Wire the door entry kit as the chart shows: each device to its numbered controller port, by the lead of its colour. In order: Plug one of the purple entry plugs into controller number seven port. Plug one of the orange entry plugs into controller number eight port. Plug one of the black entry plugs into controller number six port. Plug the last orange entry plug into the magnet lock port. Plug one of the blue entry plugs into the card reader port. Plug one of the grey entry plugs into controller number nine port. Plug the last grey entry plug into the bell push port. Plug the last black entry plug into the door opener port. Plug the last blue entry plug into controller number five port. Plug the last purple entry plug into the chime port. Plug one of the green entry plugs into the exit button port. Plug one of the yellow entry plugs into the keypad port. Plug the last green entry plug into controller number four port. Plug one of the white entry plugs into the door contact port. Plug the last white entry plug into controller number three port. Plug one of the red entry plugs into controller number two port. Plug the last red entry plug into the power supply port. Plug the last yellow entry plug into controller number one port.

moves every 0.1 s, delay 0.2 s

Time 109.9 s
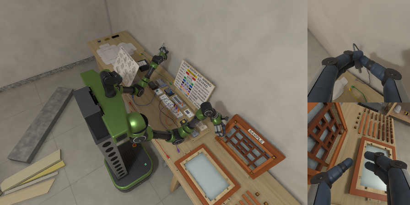C551 R622759390541564435436470430021t500480646i512519646m488519646e545790400 L523751638511485598575566502000t500509644i512500643m488487647e458796529

R519482467 L493448501517501517500
R516485473500499499500 L493447501517501518500
R512488478 L494447501516500518500
R507491486 L494446502516500518500
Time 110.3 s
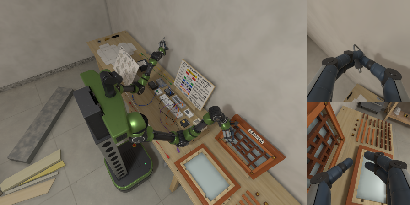C551 R630753377541565435436470430021t500480646i512519646m488519646e551784393 L522733638517468593560578515000t500509644i512500643m488487647e459791533

L494445502516499518500
L493443502516499519500
L493442502515498519500
L493441501515498519500t500495498m500515493
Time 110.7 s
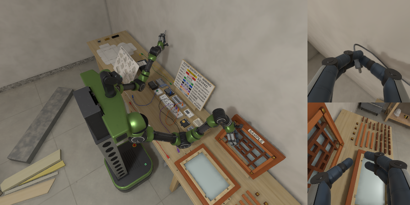C551 R633750373541564436436470429021t500480646i512519646m488519646e552782391 L520715639525456586543585531000t500509644i512500643m488487647e461784538

R499499499 L494440501514498520500
L494439501514498520500
L494438501514497520500
L493439501513497520500
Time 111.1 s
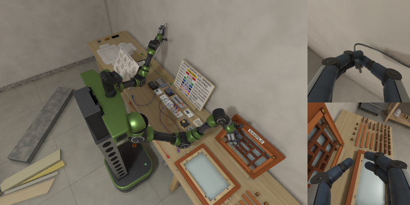C551 R633750373542564436436470429021t500480646i512519646m488519646e552782391 L519695639535449579522586546000t500509644i512500643m488487646e463773544

L494439501513496520500
L494441500511496520500
L494443500510496519500
L494446500508497517500
